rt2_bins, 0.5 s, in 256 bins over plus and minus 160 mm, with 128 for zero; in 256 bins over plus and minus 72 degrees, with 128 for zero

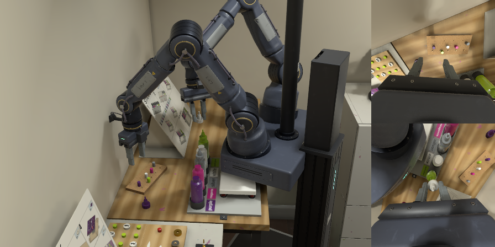R 268 140 211, -16 12 -98, 62 78 -1, 28. L 381 391 142, 0 0 -100, 0 -100 0, 52. Base. Camera -472 1340 951, 49 -73 -48, -85 -53 -6

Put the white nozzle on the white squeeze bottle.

0 101 169 92 129 128 133 255 128 128 128 128 128 128 133 128 128 128
